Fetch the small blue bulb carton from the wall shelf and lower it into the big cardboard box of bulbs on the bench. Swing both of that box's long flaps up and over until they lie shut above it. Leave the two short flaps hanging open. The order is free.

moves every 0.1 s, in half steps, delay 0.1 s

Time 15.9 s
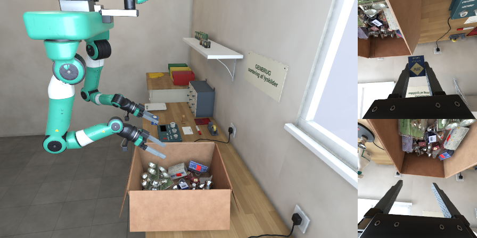C527 R487650453582557507492500600080e379622433 L473650528586551506492500600035e367619558

B503451496
B503456497
B502462497
B501467497
B501472498
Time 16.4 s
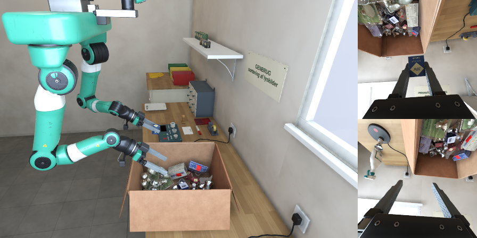C527 R490650428582557506493500600080e382622408 L476650503586551505494500600035e371619534

B502478499
B501485499
B501491499
hold
hold
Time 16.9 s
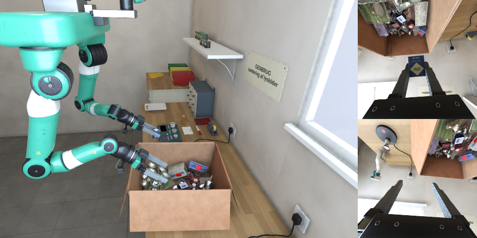C527 R491650418582557505493500600080e383622397 L478650494586551505494500600035e373619523

hold
hold
hold
R500504500 L500504500
R500516500e500516500 L500516500e500518500
R500536500e500534500 L500536500e500534500
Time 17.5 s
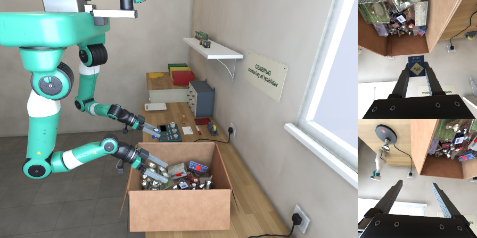C527 R491650419582557505493500600080e383622397 L478650494586551505494500600035e373619523

R500554500e500548500 L500552500e500548500
R500562500e498550500 L500562500e500552500
R500558500e498550500 L500558500e500552500
R500554500e500550500 L500554500e500552500
R500544500e500552500 L500544500e500550500
